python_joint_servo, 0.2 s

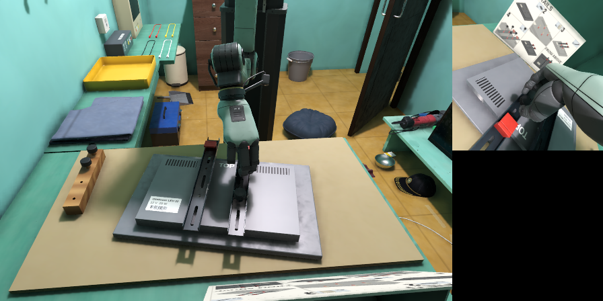R joints -1 4 116 12 -85 -18, 569 70 105, 0 -1 -100, 93 37 0, 29, tips 19 32 149, 31 80 150, 8 80 150, -13 50 77. Torso joints 684. Base. Camera 1128 142 595, -76 -16 -62, -20 98 -1
arm.servo_j([-0.022, 0.074, 2.029, 0.207, -1.489, -0.311])
arm.gripper.move(0.029)
arm.move_thumb(0.019, 0.032, 0.149)
arm.move_index(0.031, 0.080, 0.150)
arm.move_middle(0.008, 0.080, 0.150)
arm.move_ring(-0.013, 0.050, 0.077)
torso.move(0.684)
base.move(0.000, 0.000, 0.000)

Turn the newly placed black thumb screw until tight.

arm.servo_j([0.058, 0.134, 1.953, 0.421, -1.586, -0.634])
arm.move_index(0.031, 0.081, 0.150)
arm.move_middle(0.009, 0.080, 0.150)
arm.move_ring(-0.013, 0.048, 0.080)
